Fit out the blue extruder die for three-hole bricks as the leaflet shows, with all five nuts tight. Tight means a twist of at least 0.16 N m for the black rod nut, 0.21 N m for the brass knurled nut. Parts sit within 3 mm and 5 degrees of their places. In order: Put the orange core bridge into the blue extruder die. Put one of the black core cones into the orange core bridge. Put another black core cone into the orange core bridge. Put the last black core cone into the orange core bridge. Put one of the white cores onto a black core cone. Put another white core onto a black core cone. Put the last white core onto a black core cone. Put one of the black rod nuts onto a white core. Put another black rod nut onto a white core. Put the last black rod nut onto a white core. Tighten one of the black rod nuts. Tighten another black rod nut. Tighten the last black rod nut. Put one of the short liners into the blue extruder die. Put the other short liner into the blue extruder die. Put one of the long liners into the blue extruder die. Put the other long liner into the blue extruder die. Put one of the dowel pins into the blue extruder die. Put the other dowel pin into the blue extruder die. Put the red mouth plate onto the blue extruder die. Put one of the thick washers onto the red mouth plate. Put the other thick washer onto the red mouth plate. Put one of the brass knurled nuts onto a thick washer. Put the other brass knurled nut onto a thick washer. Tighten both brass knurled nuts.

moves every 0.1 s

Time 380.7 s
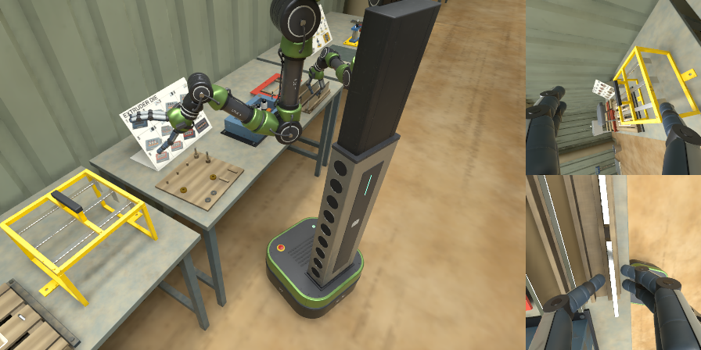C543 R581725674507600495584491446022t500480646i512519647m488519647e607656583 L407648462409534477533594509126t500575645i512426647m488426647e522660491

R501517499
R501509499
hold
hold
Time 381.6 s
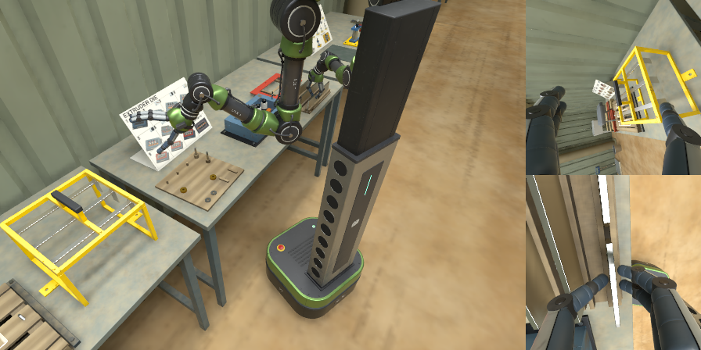C543 R581728674507600495584491446012t500485646i512513647m488514647e607656584 L407648462409534477533594509126t500575645i512426647m488426647e522660491

Rt500505500i500494500m500494500
Rt500505500i500494500m500494500
Rt500503500i500494500m500494500
Rt500505498i500495498m500496498
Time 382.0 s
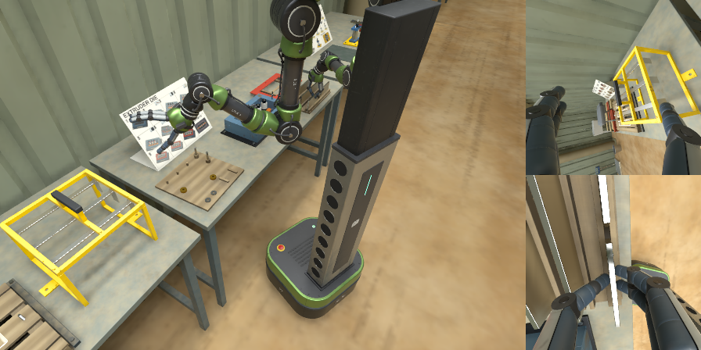C543 R581728674507600495584491446005t500487646i512509648m488509648e607656584 L407648462409534477533594509126t500575645i512426647m488426647e522660491

Rt500515492i500489494m500489494
Rt500524486i500482490m500483490
Rt500526485i500480489m500480490
Rt500524486
hold
Rt500523487
hold
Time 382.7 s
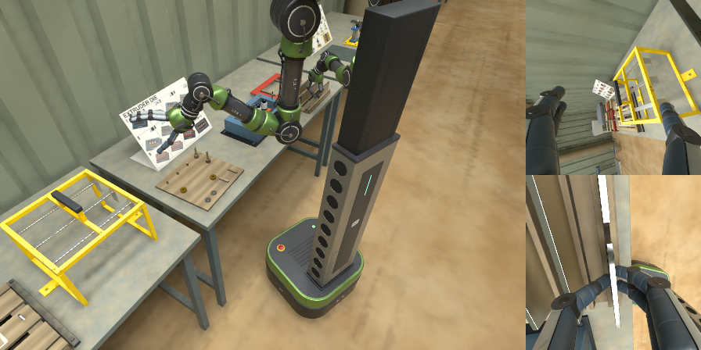C543 R581728674507600495584491446002t500490645i512509647m488509646e607656584 L407648462409534477533594509126t500575645i512426647m488426647e522660491

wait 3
R500498499
hold
hold
R501485499
R500472498500499500500
R494455495500494500500
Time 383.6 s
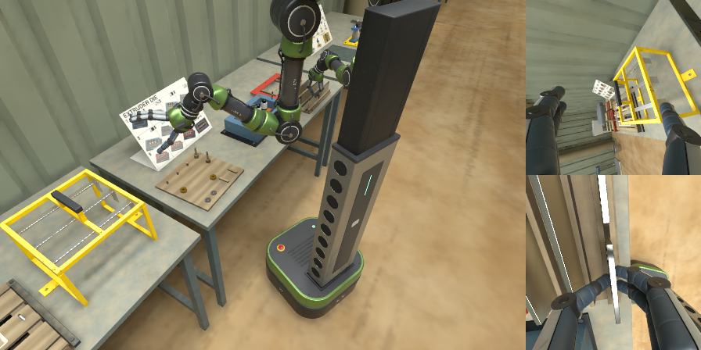C543 R581725674507600495584491446002t500490645i512509646m488509647e607657583 L408648462409534477533594508126t500575645i512426647m488426647e522660491

R487445490500488500500
R475441482500482500500
R464445474500479500500
R455453468499478501500
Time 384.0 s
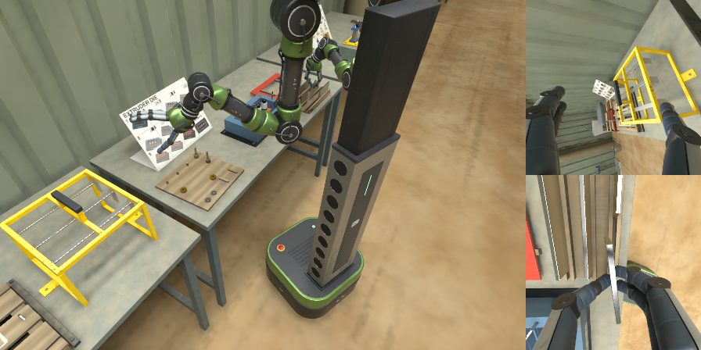C543 R576710671508600497591491458002t500490645i512508646m488509647e606657581 L408648462409534477533594509126t500575645i512426647m488426647e522660491

R450461464499477501500
R447467462499477501500
R445472461499477501500
R444475460499477501500
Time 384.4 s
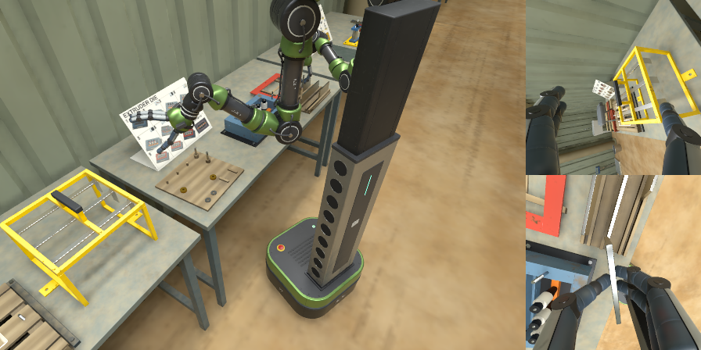C543 R556696658508600499599492487002t500490645i512508646m488509647e603657579 L407648462409534477533594509126t500575645i512426647m488426647e522660491

R443478460499477501500
R443482459499477501500
R442485459499478501500i500480490m500479489
R442489459500478501500
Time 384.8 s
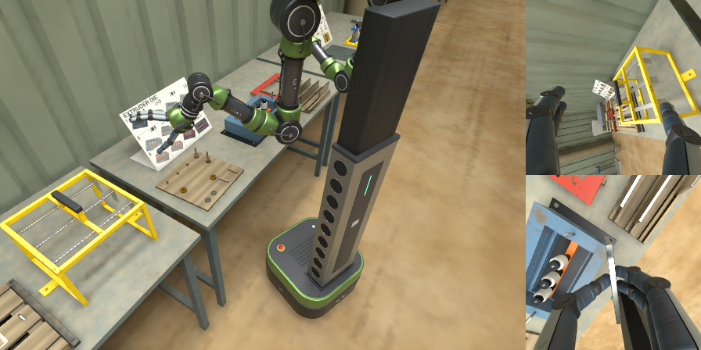C543 R537690645508600501599492513002t500490645i512508646m488509647e597657578 L407648462409534477533594509126t500575645i512426647m488426647e522660491

R442491459500478501500
R442496458499477501500
R442499459499477502500
R443503459499477502500
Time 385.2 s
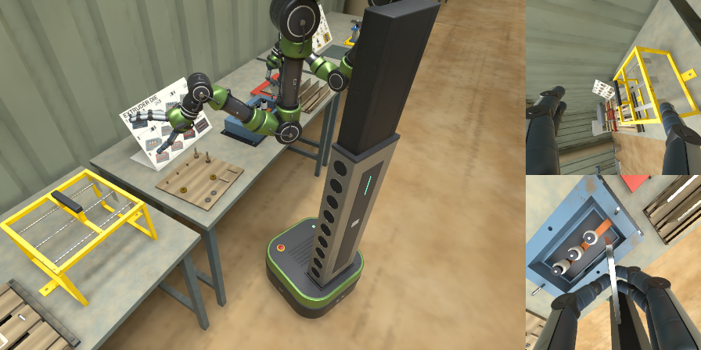C543 R519689634507600503593492535002t500490645i512508646m488509647e589655579 L407648462409534477533594509126t500575645i512426647m488426647e522660491

R443506459500478502500
R444509459500478501500
R444511459500478501500
R444513460499478501500
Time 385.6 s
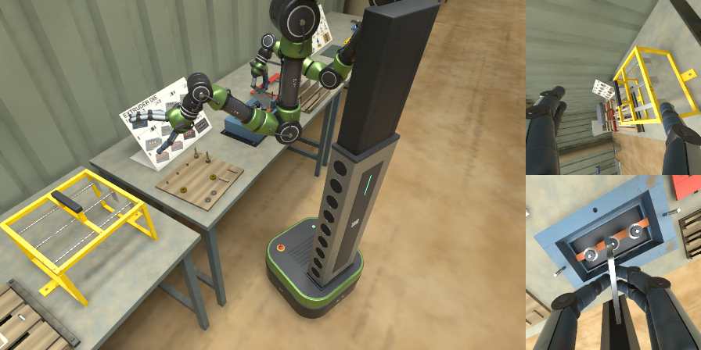C543 R499692621505600505581493558002t500490645i512508646m488509647e579651579 L407648462409534477533594509126t500575645i512426647m488426647e522660491

R445515461499478501500
R451519465499479501500
R460523471500481502500
R476525481500485502500
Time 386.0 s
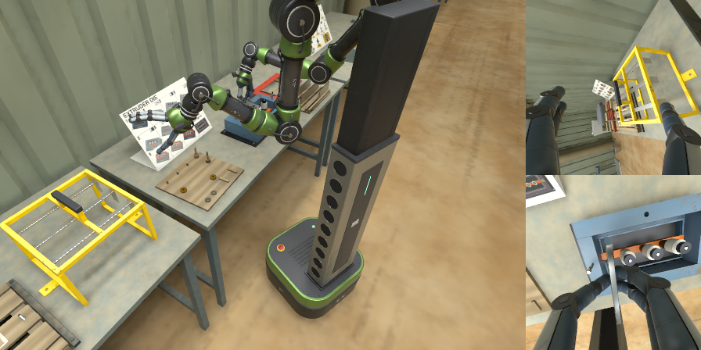C543 R481699608503600506564493577002t500490645i512508646m488509647e566645580 L407649462409534477533594509126t500575645i512426647m488426647e522660491

R489524491500489501500
R498516497
hold
R502500500
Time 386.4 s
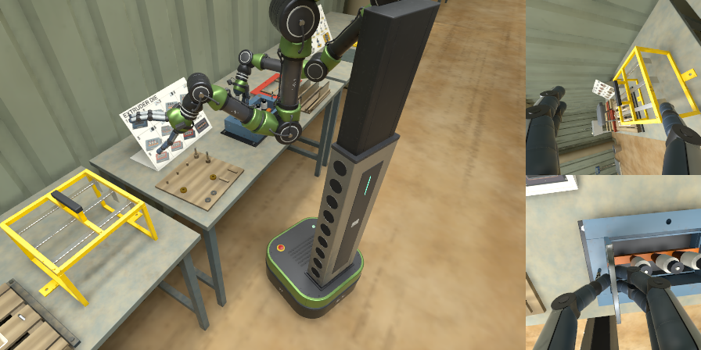C543 R476707605502600506554494584002t500490645i512508646m488509647e563643580 L407648462409534477533594509126t500575645i512426647m488426647e522660491

hold
hold
hold
R502498500499500500500
R503498500
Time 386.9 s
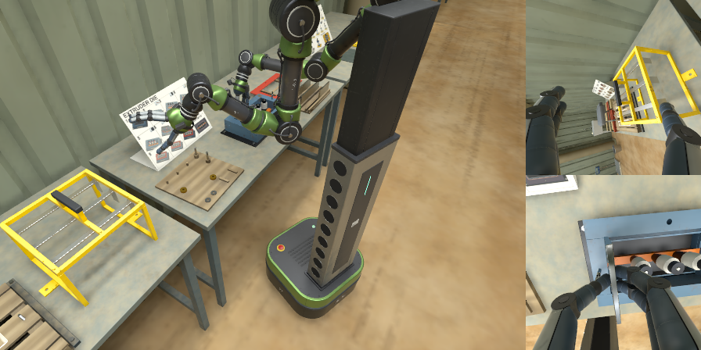C543 R476707605502600506554494584002t500490645i512508646m488509647e563643580 L407649462409534477533594509126t500575645i512426647m488426647e522660491

hold
hold
Rt500522488m500478488
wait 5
R501498500501500499500
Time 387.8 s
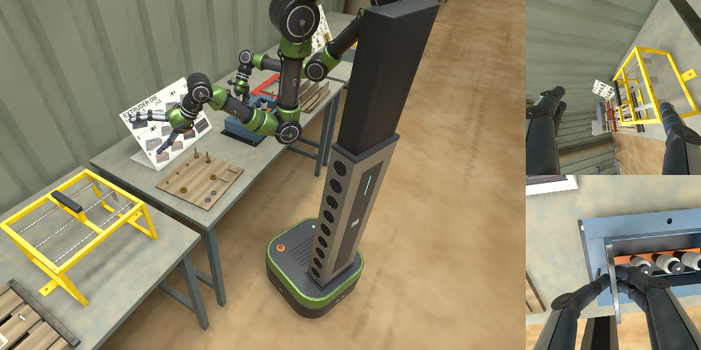C543 R476707605502600505554495584002t500490645i512508646m488509647e563643580 L407649462409534477533594509126t500575645i512426647m488426647e522660491

R500500500502501498500
R500501500502502497500
R500503499
R501503500
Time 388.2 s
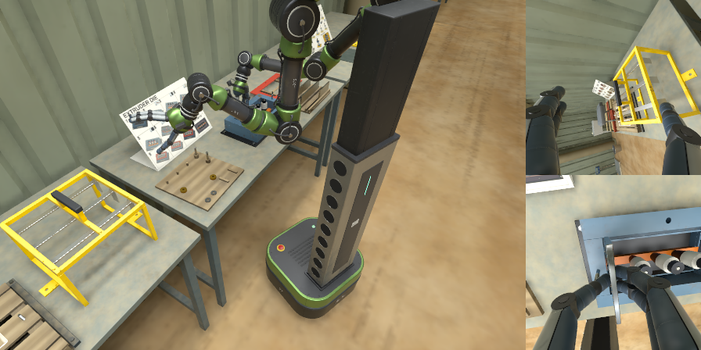C543 R476708605504600507555492583002t500490645i512508646m488509647e562642580 L407649462409534477533594509126t500575645i512426647m488426647e522660491

R501504500
R502504499
R503503498
R503504497499500500500
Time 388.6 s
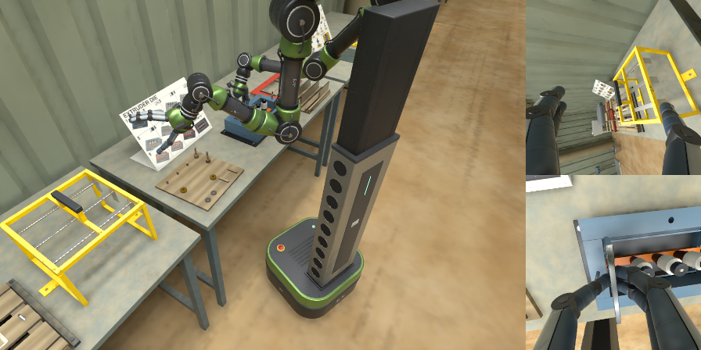C543 R476711605505600507555491583002t500490645i512508646m488509647e561642580 L407648462409534477533594509126t500575645i512426647m488426647e522660491

R502504497498500500500
R501504498
R500503499498500499500
R500504499498500499500
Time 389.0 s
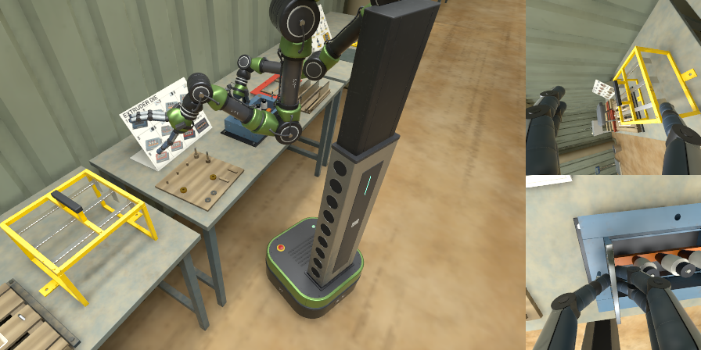C543 R476713605505600506555493583002t500490645i512508646m488509647e561642581 L407649462409534477533594509126t500575645i512426647m488426647e522660491

R499504499498500498500
R499504500498500498500
R499503500498500498500
R500504500498500499500
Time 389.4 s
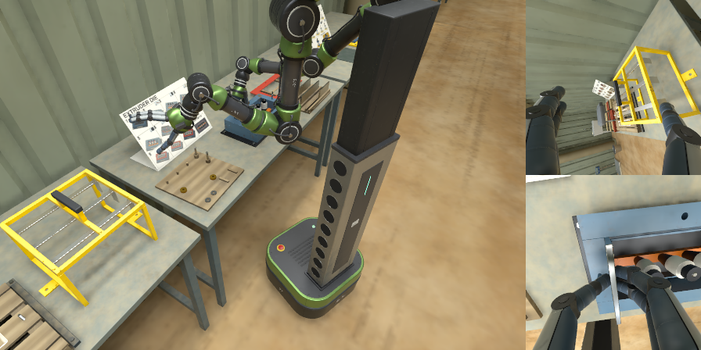C543 R475715605507600503555493583002t500490645i512508646m488509647e558639582 L407648462409534477533594509126t500575645i512426647m488426647e522660491

R499504500498500499500
R500504500
R500504500499500499500
R500504500
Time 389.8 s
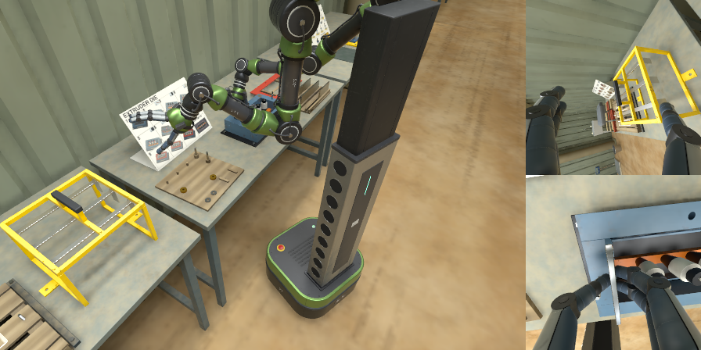C543 R475717605508600502555494583002t500490645i512508646m488509647e556637583 L407648462409534477533594509126t500575645i512426647m488426647e522660491

R500504500
R501505499
R501505499500500500500
R501505500
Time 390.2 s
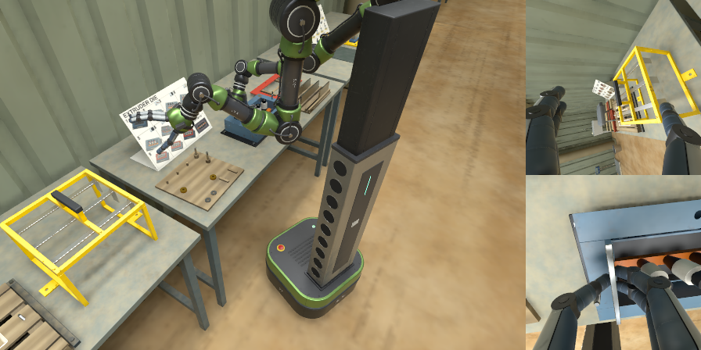C543 R475720605509600502555494583002t500490645i512508646m488509647e554635584 L407648462409534477533594509126t500575645i512426647m488426647e522660491

R501504500500500499500
R501504500501500499500
R501504499t500522489m500477487
R500505499
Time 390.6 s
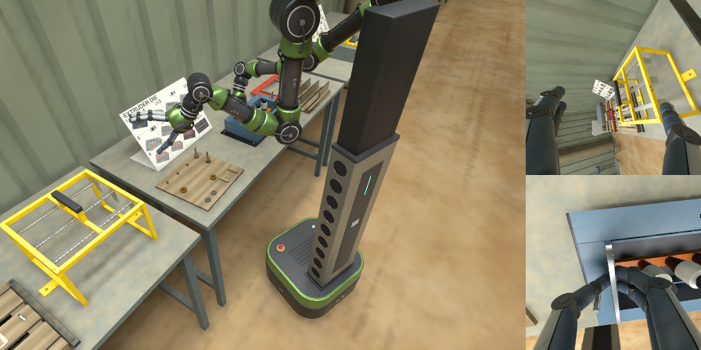C543 R475722605510599502555492583002t500490645i512508646m488509647e552634584 L407648462409534477533594509126t500575645i512426647m488426647e522660491

R501505500501500500500
R501503500
hold
R501497500500500500500
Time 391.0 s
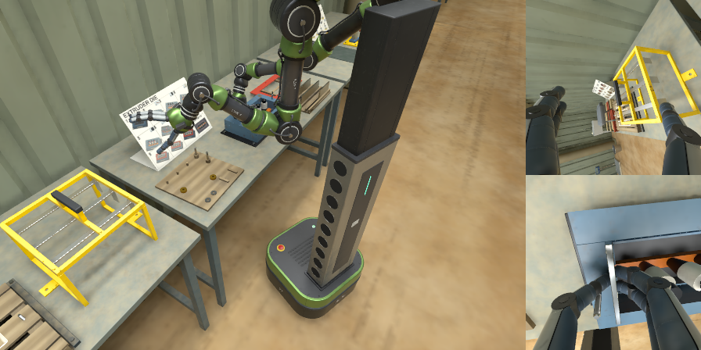C543 R475724604510599503555492583002t500490645i512508646m488509647e551632585 L408648462409534477533594509126t500575645i512426647m488426647e522660491

hold
hold
hold
hold
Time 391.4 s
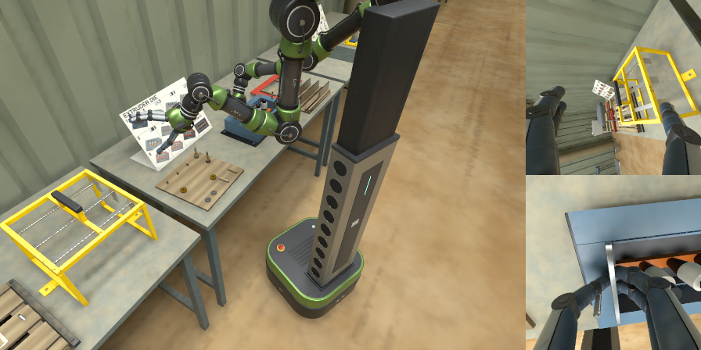C543 R475724604510599503555492583002t500490645i512508646m488509647e552633584 L407649462409534477533594509126t500575645i512426647m488426647e522660491

hold
R502497499
hold
hold
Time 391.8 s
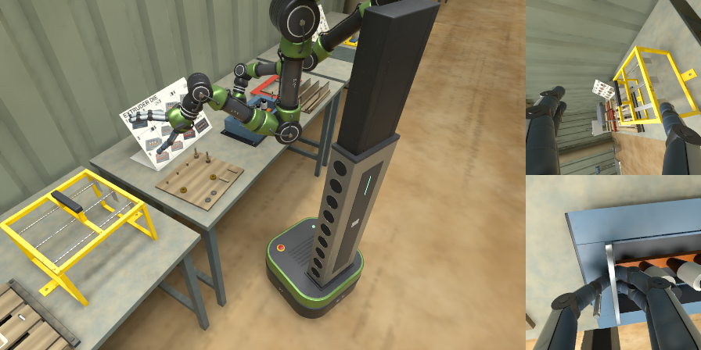C543 R475724604510599503555492583002t500489645i512508646m488509647e552633584 L407649462409534477533594509126t500575645i512426647m488426647e522660491

hold
R502499499t500514494i500488495m500486493
Rt500502499i500498499m500497499
Rt500499500i500501500m500501500
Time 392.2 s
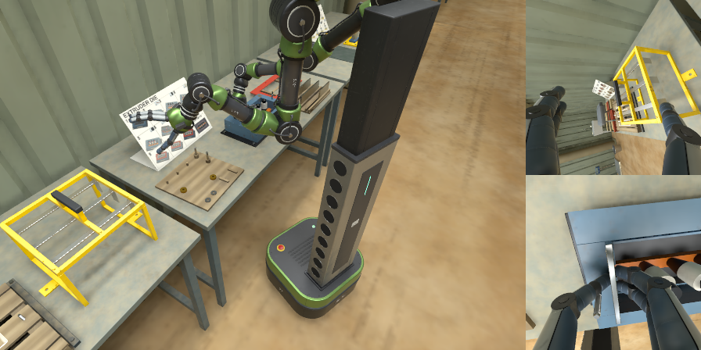C543 R475724604510599503555492583004t500489645i512509647m488510647e552633584 L407648462409534477533594509126t500575645i512426647m488426647e522660491

Rt500497500i500502500m500502500
R502499500t500497500i500503500m500503500
hold
Rt500498500
hold
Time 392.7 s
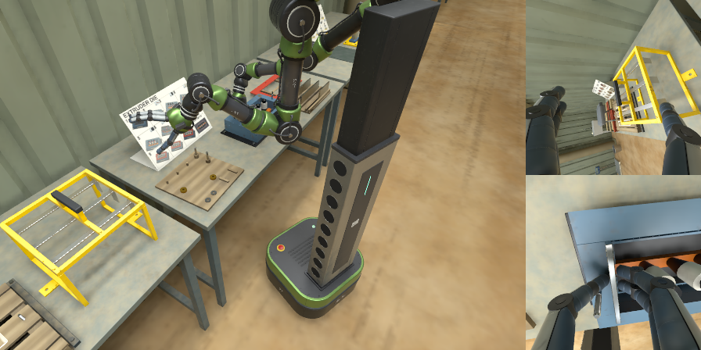C543 R475723604510599503555492583010t500486645i512513647m488513647e552633584 L407649462409534477533594509126t500575645i512426647m488426647e522660491

R501495500
R500484501t500499500
R502470500t500501500i500501499m500501499
R511455496t500501500
